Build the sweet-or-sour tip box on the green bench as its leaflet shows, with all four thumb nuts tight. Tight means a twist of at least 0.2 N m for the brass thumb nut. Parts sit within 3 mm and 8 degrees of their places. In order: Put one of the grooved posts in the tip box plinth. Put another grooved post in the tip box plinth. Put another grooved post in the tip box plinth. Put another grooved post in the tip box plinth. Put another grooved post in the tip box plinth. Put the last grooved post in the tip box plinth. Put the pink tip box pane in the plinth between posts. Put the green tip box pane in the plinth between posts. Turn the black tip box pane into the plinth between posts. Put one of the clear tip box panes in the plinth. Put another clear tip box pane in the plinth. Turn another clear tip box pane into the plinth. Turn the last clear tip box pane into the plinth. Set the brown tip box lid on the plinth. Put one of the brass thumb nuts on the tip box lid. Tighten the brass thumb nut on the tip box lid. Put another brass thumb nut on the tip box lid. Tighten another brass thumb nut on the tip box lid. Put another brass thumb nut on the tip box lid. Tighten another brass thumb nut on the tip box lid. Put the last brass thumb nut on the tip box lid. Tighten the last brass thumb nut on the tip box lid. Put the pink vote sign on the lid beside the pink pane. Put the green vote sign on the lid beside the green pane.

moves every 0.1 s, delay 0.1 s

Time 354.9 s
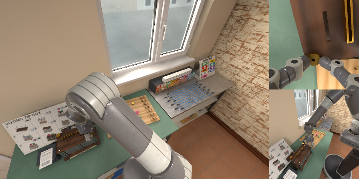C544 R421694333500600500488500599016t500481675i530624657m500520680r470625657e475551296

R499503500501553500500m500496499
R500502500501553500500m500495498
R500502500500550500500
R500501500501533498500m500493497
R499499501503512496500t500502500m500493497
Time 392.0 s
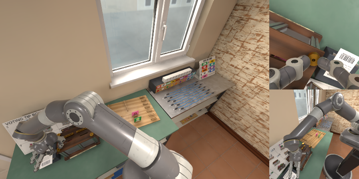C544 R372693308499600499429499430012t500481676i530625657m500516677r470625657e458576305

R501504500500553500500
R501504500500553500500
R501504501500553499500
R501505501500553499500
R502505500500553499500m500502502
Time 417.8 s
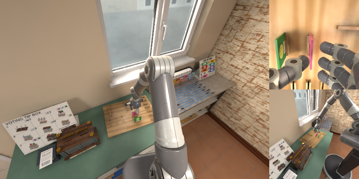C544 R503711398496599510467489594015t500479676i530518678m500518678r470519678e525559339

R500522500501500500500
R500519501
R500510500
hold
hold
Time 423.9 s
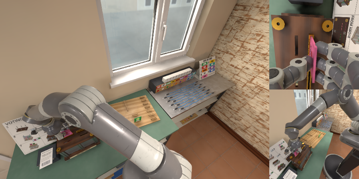C544 R377682331494599512454487588000t500488675i530509677m500509678r470509677e464564298

hold
hold
hold
R501504500
R501508500
R500507500
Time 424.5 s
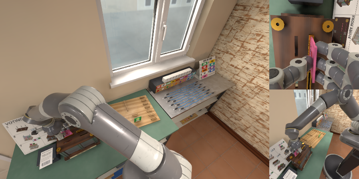C544 R377683331494599512454486588000t500488675i530509677m500509678r470509677e463565298

R500502500
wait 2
Rt500516492i500492497m500490496r500491497
Rt500506498i500497499m500497499r500497499
Rt500499500i500501500m500501500r500501500
Rt500498500i500502500m500502500r500502500
Rt500497500i500503500m500503500r500503500
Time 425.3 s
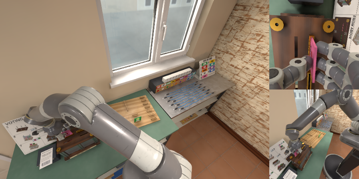C544 R377684331494599512454486588001t500487675i530511678m500511678r470510678e463565298

Rt500496500i500504500m500504500r500504500
Rt500493500i500506500m500507500r500507500
R500499500t500495500
Ri500504500
hold
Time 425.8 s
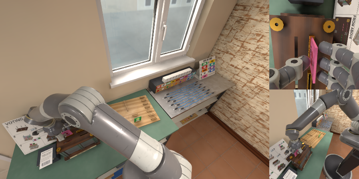C544 R377684331494599512454486588014t500480675i530517678m500517678r470517678e463565298

hold
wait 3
R500489500
R500478500
R501475500
R503480501
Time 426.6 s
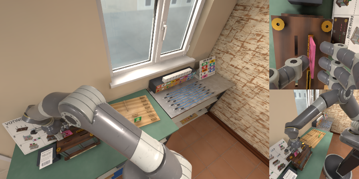C544 R377678331494599512454486588015t500480675i530518678m500518678r470518678e465562297

R508489504
R517498507
R527502512
R535504516
R543505520499501500500
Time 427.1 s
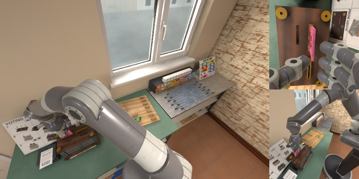C544 R384674334494599512454486588015t500480675i530518678m500518678r470518678e470557298

R550507522e527483513
R553508523500502499500e528485512
R553509523500502499500e526487510
R552510523e524488509
R552510523499502500500
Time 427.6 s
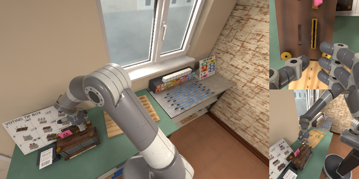C544 R411678346494599512456487589015t500480675i530518678m500518678r470518678e484548304

R553511522499503500500
R553512522
R553512521500502499500
R553513520500503499500
R553514520499503499500
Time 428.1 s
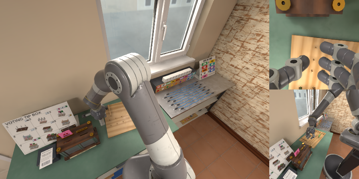C544 R441685358495599511459487590015t500480675i530518678m500518678r470518678e497543309

R553514520
R553515519500502500500
R553516518500503500500
R553516517
R552517518500502499500
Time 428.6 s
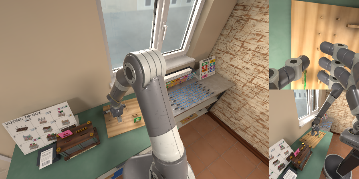C544 R470693369495599511463488592015t500480675i530518678m500518678r470518678e509543317

R552518518
R551517517500502500500
R546516515
R540515512500501500500
R530512510500501499500
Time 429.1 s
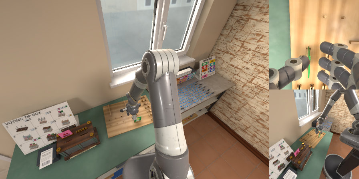C544 R498703378496599510466489593015t500480675i530518678m500518678r470518678e522548327

R522510507
R512510504
R504510501
R500506500
R499502500
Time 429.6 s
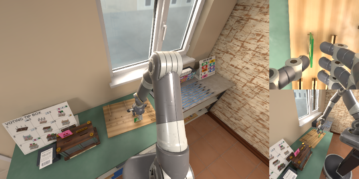C544 R509709381496599510467489594015t500480675i530518678m500518678r470518678e527552333

hold
hold
R500507500
R500513500
R500517501
